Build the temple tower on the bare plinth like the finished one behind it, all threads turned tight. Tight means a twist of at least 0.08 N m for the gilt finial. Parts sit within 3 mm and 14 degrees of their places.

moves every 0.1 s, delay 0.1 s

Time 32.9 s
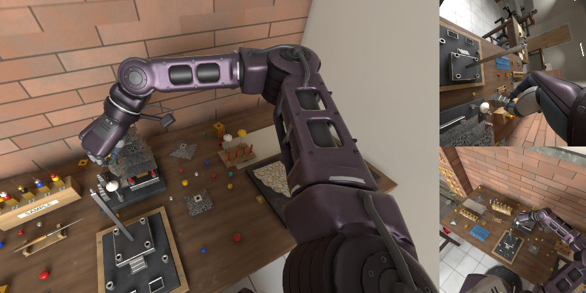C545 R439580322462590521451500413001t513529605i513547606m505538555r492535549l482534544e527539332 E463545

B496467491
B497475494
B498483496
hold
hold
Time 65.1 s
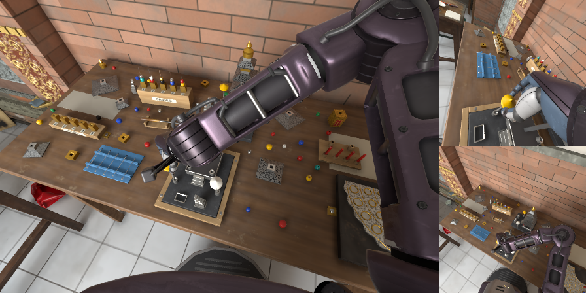C556 R470600307486599491445500584016t514520605i513558605m506537554r492535548l482535544e548527306 E507556

hold
R499501500
R500503500t499507499
R500505500
R499505499
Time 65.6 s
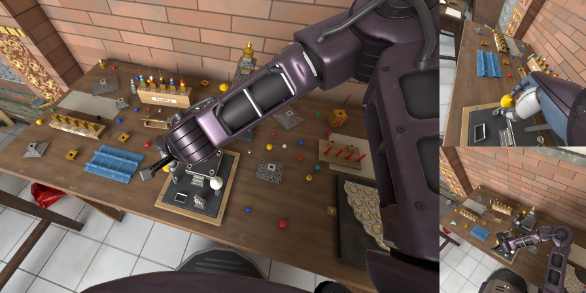C556 R470601307487599489445503584016t514520605i513558605m506537554r492535548l482535544e547526307 E507556

hold
hold
hold
hold
R500503500
R500506500
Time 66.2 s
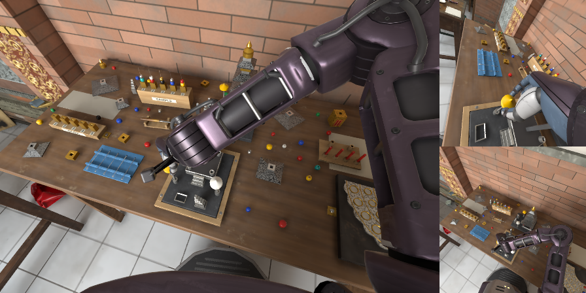C556 R470602307488599489445503584016t513520605i513558605m506537554r492535548l482535544e547528307 E507556

R499508500
R499507499
hold
Rt500505499i500495499
Rt500502500i500498500
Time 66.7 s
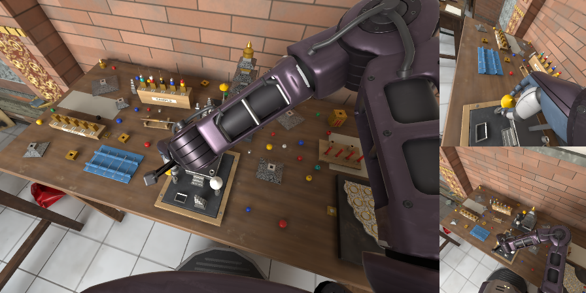C556 R470605307488599489445503584016t513520605i513558605m506537554r492535548l482535544e547531308 E507556

Rt500499500i500501500
Rt500497500i500503500
Rt500495500i500505500
Rt500492500i500509500m500500504r500499503l500499502
Rt500494500i500506500m500500505r500499504l500499503
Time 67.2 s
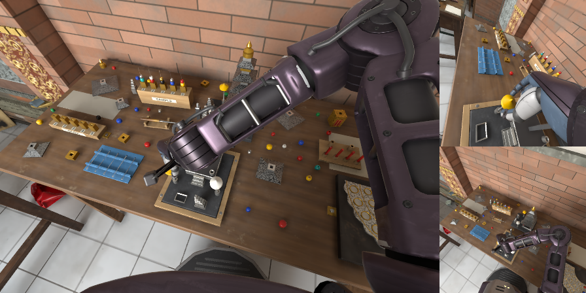C556 R470605307487599489445503584024t513514605i513564605m506537555r492535549l482534544e547531308 E507556

Rm500499506r500499503
Ri500501500m499500504l500500503
Rm499500503r500500502l500500501
R499499500l500500501
R500493500m500500501l500500501
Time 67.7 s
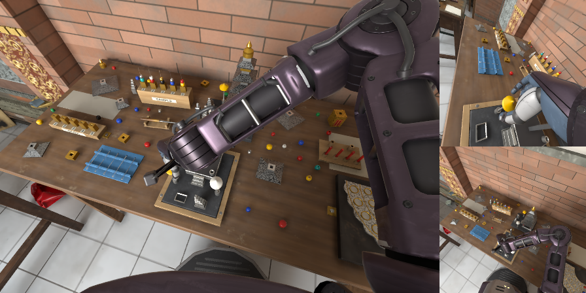C556 R470605307487599489445503584029t513511605i513567605m505536561r492534553l481534548e547531308 E507556

R501484501t500507500i500494500r500500502l501499502
R503473500501499499500t500502500i500497500e503472491
R504465498502499498500t500507499i500494499m500500499r499500500l501500500
R508456493504499496500t500505500i500495500m500500501r500500501l500500501
R513451488505499496500m500500501
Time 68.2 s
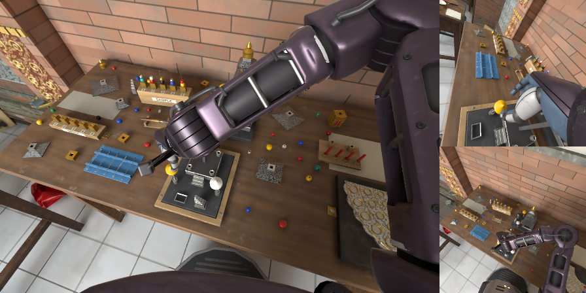C556 R471594307489599490445502583021t513516604i513562605m505536562r492534554l482533549e548521305 E507556

R522450487504499497500t500504500i500497501m500500501e523456471
R529455488503500498500t500504500i500496500
R537464493502500498500t500504499i500496499m500500499l500500499
R543475500501501499500t500502500i500497500m500501500
R550487507499501500500t500504499i500496499m500500499r500500499
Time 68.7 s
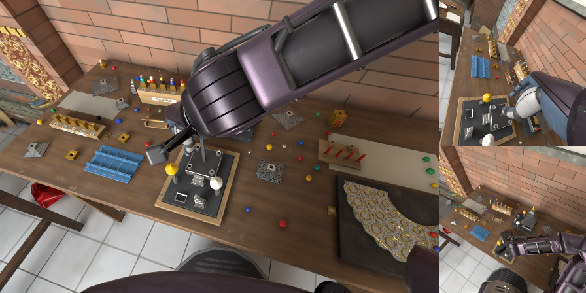C556 R485573303494600497444499583012t513522604i513557605m505536562r492534555l482533550e561503291 E507556

R555496512498502501500t500499500i500501500m500500501r499500500e560513472
R556504516497502501500t500504499i500496499m500500499r500500499e557520472
R555508517497503501500t500499500i500501500m500500501r500500501e553525471
R553512518498503500500t500504499i500496499m500500499r500500499e547529472
R554514519498503500500t500505499i501495499m500500497r500500497l501500498e542530470
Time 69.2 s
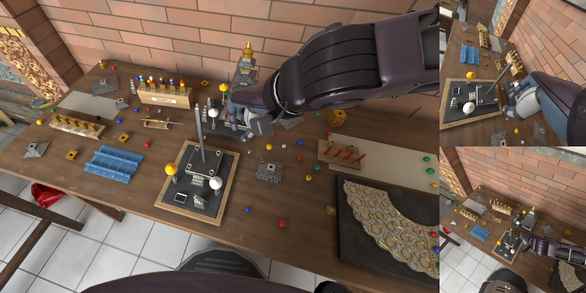C556 R512572309491599494447501585009t513524604i513555605m505536562r492534555l482533550e590509277 E507556

R554515519499503500500m500500497r500500497e537530470
R553515519499503501500t499496501i499504501m500500502r500500501l500500501
R552516517500503500500m500500502r500500502
R552518517500503500500i499505501
R552519517500503500500m500500501r500500501
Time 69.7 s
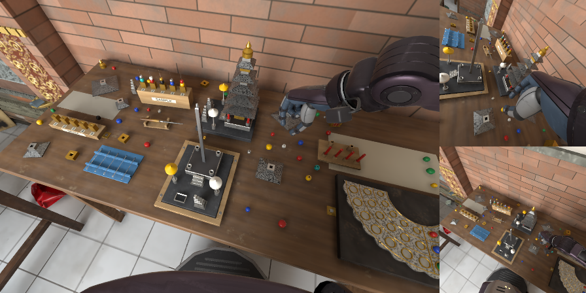C556 R539580319489599492452501588010t512524604i513555605m505536561r492534555l482533550e607525263 E507556

R552519517500503500500
R552520515500503500500
R552522514500503500500
R550525513501503500500
R548527513501504501500
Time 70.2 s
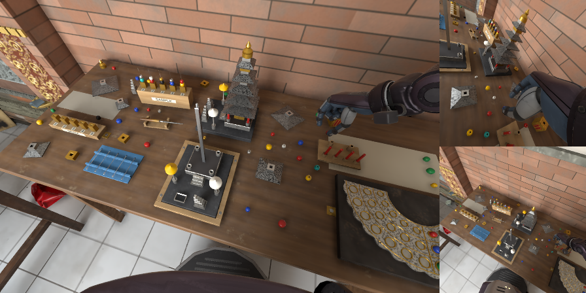C556 R568592327487599493457501590011t512523604i513556605m505536562r492534555l482533550e615539251 E507556

R541529510500503501500
R531530507500502501500
R516527504
R505521501500501500500
R499511500
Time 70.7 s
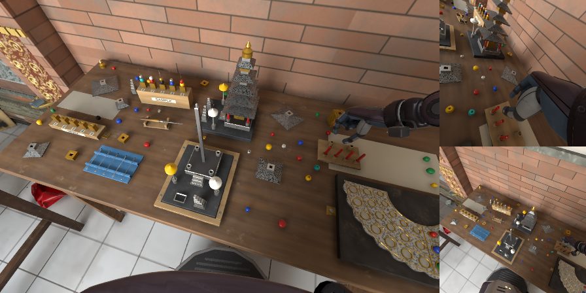C556 R581606330484599493460500592011t512523604i513556605m505536562r492534555l482533550e615544251 E507556

R498504499
hold
hold
R499499500
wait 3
R498505499
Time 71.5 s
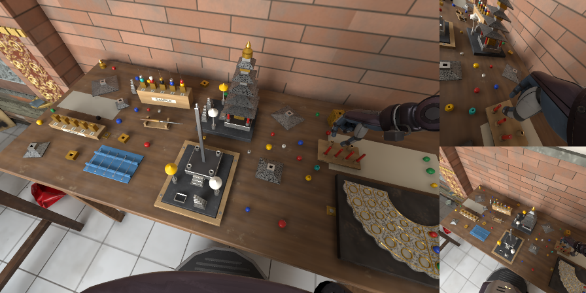C556 R581607330484599493460500592011t512523604i513556605m505536562r492534555l482533550e615545251 E507556

R497512499
R496518498
R496519498
R496516499
R497512499
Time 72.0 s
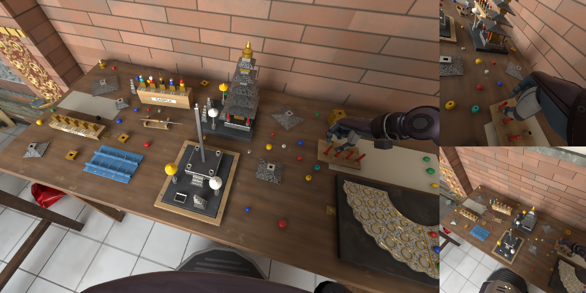C556 R580614330484599493460500592011t512523604i513556605m505536562r492534555l482533550e615546253 E507556

R498507499
hold
hold
Rt500505500i500496500
hold
Ri500496500
